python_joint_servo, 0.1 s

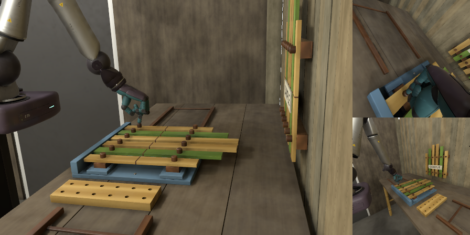R joints -15 27 10 130 6 -13 -11, 423 189 69, 0 0 -100, 88 47 0, 0, tips 21 44 81, 17 51 125, 6 44 74, -10 40 66, -22 39 60. Torso joints 649. Base. Camera 837 -834 362, -25 93 -26, 97 25 -5
arm.servo_j([-0.270, 0.467, 0.170, 2.269, 0.098, -0.233, -0.190])
arm.gripper.move(0.000)
arm.move_thumb(0.021, 0.044, 0.081)
arm.move_index(0.017, 0.051, 0.125)
arm.move_middle(0.006, 0.044, 0.074)
arm.move_ring(-0.010, 0.040, 0.066)
arm.move_little(-0.022, 0.039, 0.060)
torso.move(0.649)
base.move(0.000, 0.000, 0.000)

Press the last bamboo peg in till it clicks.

arm.servo_j([-0.265, 0.425, 0.175, 2.278, 0.098, -0.212, -0.187])
arm.move_index(0.015, 0.058, 0.127)
arm.move_middle(0.006, 0.043, 0.075)
arm.move_ring(-0.010, 0.040, 0.067)
